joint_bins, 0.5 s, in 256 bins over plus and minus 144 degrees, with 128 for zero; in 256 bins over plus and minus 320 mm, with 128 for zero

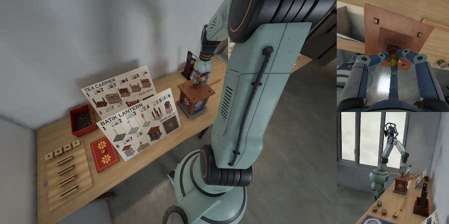R joints 35 18 104 4 54 70, 382 -262 1066, -1 1 -100, -29 -96 0, 20, tips 0 -18 146, 18 5 146, -13 12 146. Torso joints 311. Base. Head -32 57. Camera 29 173 1550, 46 -29 -84, -53 -85 0

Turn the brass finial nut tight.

128 128 128 128 128 145 9 128 128 128 127 129 128 127 127 128 128 128 128 128 128 128
